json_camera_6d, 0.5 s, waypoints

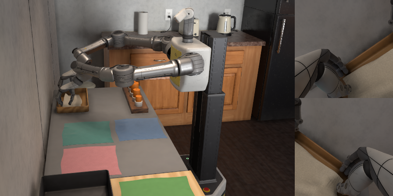R -532 -50 2221, -12 93 36, -97 -3 -24, 30, tips 15 27 134, 25 74 135, 7 74 136, -11 74 131. L -493 28 2036, -12 93 35, 97 3 25, 30, tips 15 -28 134, 25 -74 135, 6 -74 135, -11 -74 131. Base. Camera 853, 3 -93 -38
{"right": {"position": [-0.532, -0.050, 2.221], "rotation": [0.215, 0.372, -0.903, -0.970, -0.028, -0.243], "gripper": 0.030, "thumb": [0.015, 0.027, 0.134], "index": [0.025, 0.074, 0.135], "middle": [0.007, 0.074, 0.136], "ring": [-0.011, 0.074, 0.131]}, "left": {"position": [-0.493, 0.028, 2.036], "rotation": [-0.221, -0.369, 0.903, 0.968, 0.028, 0.248], "gripper": 0.030, "thumb": [0.015, -0.028, 0.134], "index": [0.025, -0.074, 0.135], "middle": [0.006, -0.074, 0.135], "ring": [-0.011, -0.074, 0.131]}, "base": [0.000, 0.000, 0.000]}

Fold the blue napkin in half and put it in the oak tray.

{"right": {"position": [-0.523, -0.091, 2.207], "rotation": [0.214, 0.374, -0.903, -0.973, 0.004, -0.229], "gripper": 0.030, "thumb": [0.015, 0.028, 0.134], "index": [0.025, 0.074, 0.136], "middle": [0.007, 0.073, 0.135], "ring": [-0.011, 0.074, 0.131]}, "left": {"position": [-0.484, -0.014, 2.020], "rotation": [-0.216, -0.367, 0.905, 0.973, 0.001, 0.233], "gripper": 0.031, "thumb": [0.015, -0.028, 0.134], "index": [0.025, -0.074, 0.135], "middle": [0.007, -0.075, 0.135], "ring": [-0.011, -0.075, 0.132]}, "base": [0.000, 0.000, 0.000]}
